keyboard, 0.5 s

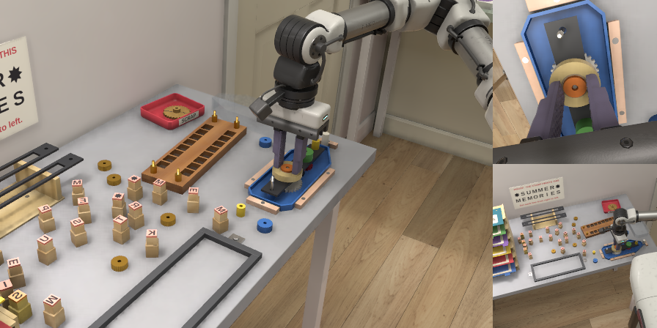R 100 555 895, 0 100 0, -86 0 51, 25. Camera 602, 3 53 85, 100 -5 0

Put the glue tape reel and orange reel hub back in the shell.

> a3 r21 s4 z2
